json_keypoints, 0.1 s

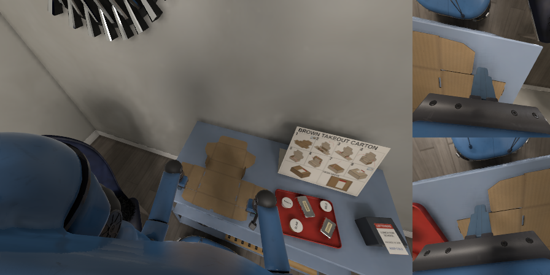R 365 -124 832, 1 0 -100, -1 100 0, 0. L 362 274 834, 0 0 -100, -1 100 0, 0. Base. Head 20 52. Camera 99 26 1701, 58 21 -79, 34 -94 0
{"right": {"points": [364.2, -123.9, 952.3, 365.1, -133.7, 832.3, 364.9, -113.7, 832.3]}, "left": {"points": [361.8, 274.9, 953.8, 362.1, 284.5, 833.8, 362.2, 264.5, 833.9]}, "base": [0.0, 0.0, 0.000], "head": [0.352, 0.908]}

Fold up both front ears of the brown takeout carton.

{"right": {"points": [354.9, -123.1, 935.1, 355.3, -133.1, 815.1, 355.1, -113.1, 815.1]}, "left": {"points": [351.9, 273.9, 937.6, 351.7, 283.8, 817.6, 351.9, 263.8, 817.6]}, "base": [0.0, 0.1, 0.000], "head": [0.353, 0.908]}
